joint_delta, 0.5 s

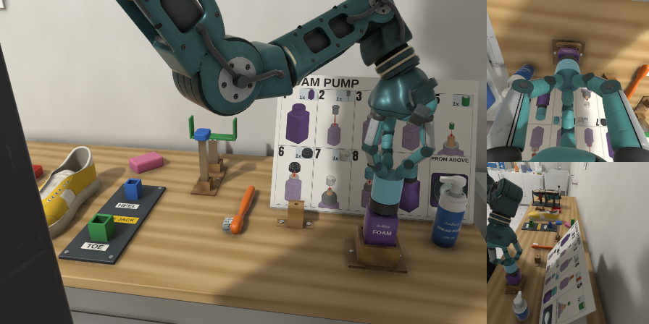R joints 43 27 81 -37 -92 -117, 382 -368 187, 0 0 -100, 38 92 0, 17, tips 0 -17 152, 14 8 152, -15 8 152. Torso joints 840. Base. Camera -249 -270 482, 88 21 -44, 23 -97 -1

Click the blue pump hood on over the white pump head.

R501503457501531522503t500499500i502501501m499500500 B500500500
